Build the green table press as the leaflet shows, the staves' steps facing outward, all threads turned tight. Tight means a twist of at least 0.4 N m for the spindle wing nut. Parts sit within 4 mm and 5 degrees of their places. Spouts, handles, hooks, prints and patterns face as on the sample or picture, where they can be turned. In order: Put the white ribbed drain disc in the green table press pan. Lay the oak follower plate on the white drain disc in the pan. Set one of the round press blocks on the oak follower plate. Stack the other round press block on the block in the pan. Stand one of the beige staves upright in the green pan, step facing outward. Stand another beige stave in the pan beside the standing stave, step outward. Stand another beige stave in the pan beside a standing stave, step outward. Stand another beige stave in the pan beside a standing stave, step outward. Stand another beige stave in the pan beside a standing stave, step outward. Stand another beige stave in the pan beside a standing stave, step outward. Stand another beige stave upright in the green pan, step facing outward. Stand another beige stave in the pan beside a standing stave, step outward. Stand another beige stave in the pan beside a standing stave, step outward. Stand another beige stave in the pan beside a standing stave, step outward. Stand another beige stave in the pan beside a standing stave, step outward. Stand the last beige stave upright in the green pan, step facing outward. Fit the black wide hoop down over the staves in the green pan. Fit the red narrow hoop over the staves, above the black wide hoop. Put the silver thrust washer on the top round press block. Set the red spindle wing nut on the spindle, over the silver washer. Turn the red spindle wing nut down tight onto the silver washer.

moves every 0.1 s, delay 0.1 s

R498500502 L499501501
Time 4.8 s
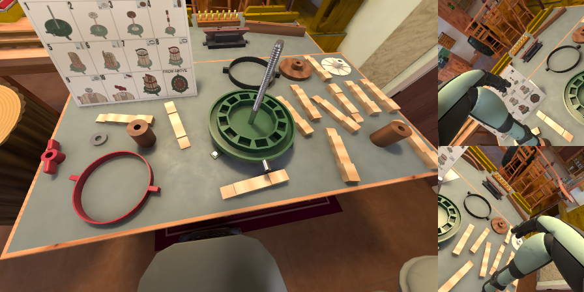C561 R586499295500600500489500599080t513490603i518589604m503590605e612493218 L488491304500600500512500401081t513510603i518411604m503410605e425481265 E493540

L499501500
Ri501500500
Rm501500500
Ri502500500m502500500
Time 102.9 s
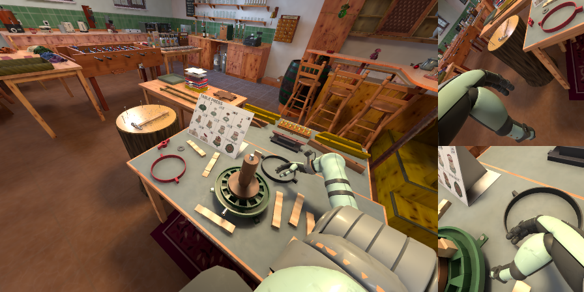C540 R582632360419557483519552583051t513508605i520571605m506571605e600609279 L369600276500600500511500401066t513500604i520422606m505421605e377534186 E464536

R520503496493515491500
R520503496494514491500
R521503496494514491500
R522503496493515491500
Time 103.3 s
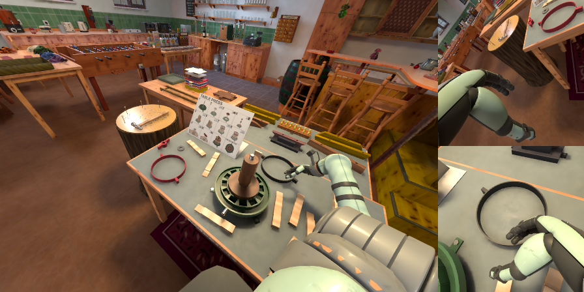C540 R591633358425566495544556570051t513508605i520571605m506571605e603607274 L369600276500600500511500401066t513500604i520422606m505421605e377534186 E464536

R522503495493515491500
R522503494494515491500e507494486
R523503494494515491500e506494487
R523503494494515491500e508492488
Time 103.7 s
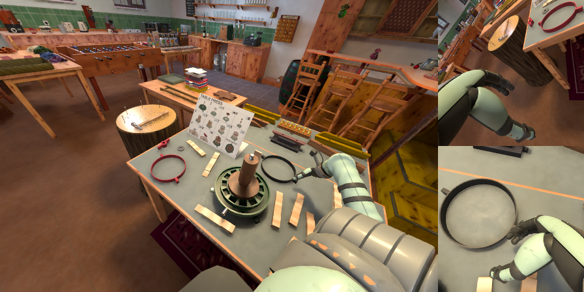C540 R601634355435576505566554552051t513508605i520571605m506571605e607603270 L369600276500600500511500401066t513500604i520422606m505421605e377534186 E464536

R523503494493515491500e509490490
R524503494493515491500e508490491
R525502494494515491500e508490492
R525503494494515491500e508491493
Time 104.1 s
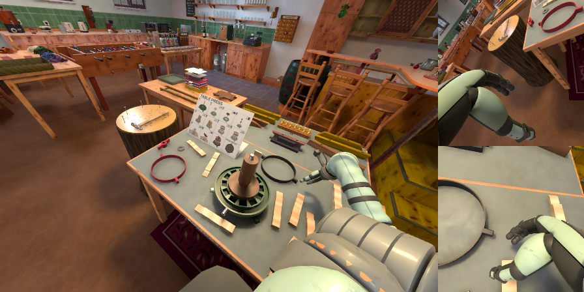C540 R612635352448585511583548529051t513508605i520571605m506571605e610600269 L369600276500600500511500401066t513500604i520422606m505421605e377534186 E464536

R525504494493515491500e507492495
R525504493493515491500
R525504493494515491500
R525505494493515491500
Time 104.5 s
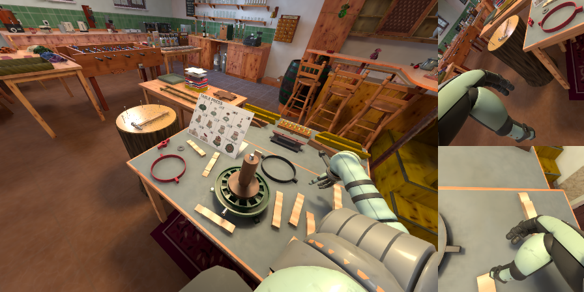C540 R624636348463592513593537504051t513508605i520571605m506571605e612596270 L369600276500600500511500401066t513500604i520422606m505421605e377534186 E464536

R525505494493515491500
R525506494494515491500
R526507495494515491500
R526509495493515491500
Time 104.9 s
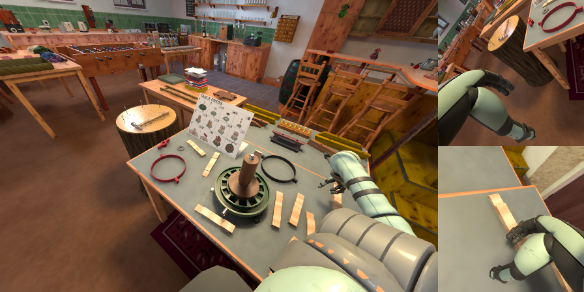C540 R636638345478597511595524478051t513508605i520571605m506571605e614594273 L369600276500600500511500401066t513500604i520422606m505421605e377534186 E464536

R526510495493515491500
R524510497494513491500
R521510498495512492500
R516509499496509494500
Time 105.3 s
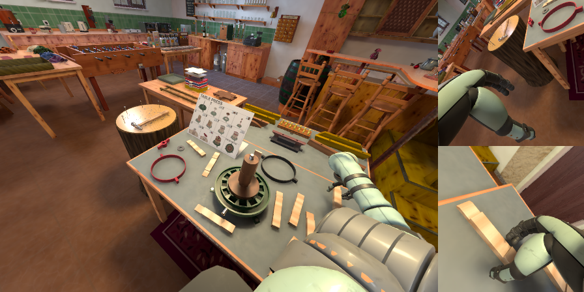C540 R647641341493600504589508456051t513508605i520571605m506571605e613592280 L369600276500600500511500401066t513500604i520422606m505421605e377534186 E464536

R511507500497506496500
R507504501498504498500
R503503502
hold
